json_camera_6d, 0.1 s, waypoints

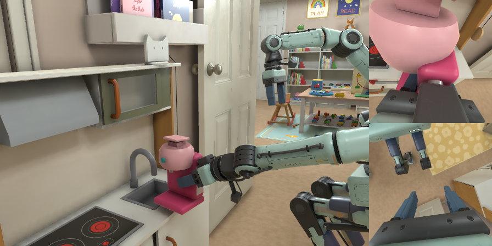R 365 -85 1140, 13 99 7, -73 14 -67, 68. L 11 168 864, -64 34 69, 67 -20 72, 49. Camera 464, -2 -97 -24
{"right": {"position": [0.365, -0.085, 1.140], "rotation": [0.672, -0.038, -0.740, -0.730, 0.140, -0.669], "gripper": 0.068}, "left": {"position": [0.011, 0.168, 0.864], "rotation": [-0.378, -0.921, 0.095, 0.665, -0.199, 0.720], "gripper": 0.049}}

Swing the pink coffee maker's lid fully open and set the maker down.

{"right": {"position": [0.360, -0.075, 1.124], "rotation": [0.667, -0.066, -0.742, -0.731, 0.134, -0.669], "gripper": 0.068}, "left": {"position": [0.050, 0.162, 0.880], "rotation": [-0.285, -0.946, 0.156, 0.818, -0.155, 0.554], "gripper": 0.039}}
